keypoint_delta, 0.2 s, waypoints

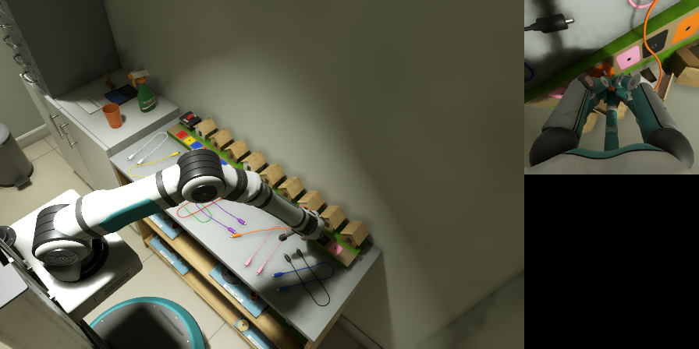R 247 1129 701, 28 84 46, 44 -54 72, 11, tips 0 -14 147, 13 -4 147, 8 11 147, -8 11 147, -13 -4 147. Base. Camera 1203, 4 77 64, 100 -6 0

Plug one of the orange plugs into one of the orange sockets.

R514506504505494508495506492t500500500i500500500m490499497r509497496l500500500 B500500500
